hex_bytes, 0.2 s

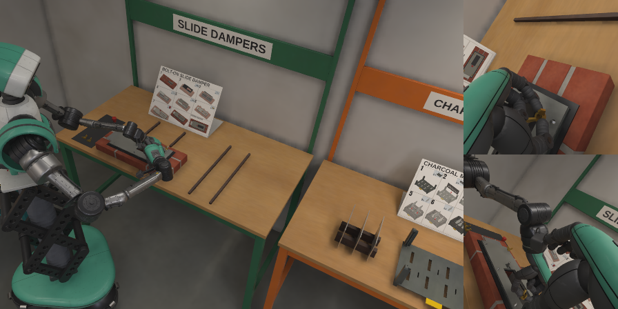R -290 1172 1300, -31 76 57, -35 -65 68, 96, tips 15 -8 124, 21 102 125, 4 103 125, -13 103 121, -27 98 105. L -286 1316 1450, -1 100 0, -89 -1 -46, 2, tips 18 -34 106, 19 -58 108, 6 -44 64, -10 -42 58, -22 -42 52. Base. Camera 1397, 5 66 75, 100 -8 0

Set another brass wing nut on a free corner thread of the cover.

8008008008008008000008008008008008008008008008008008008008008008008247F2865800800800FFF8008008008008008008007F37FA800800800800800800800800800
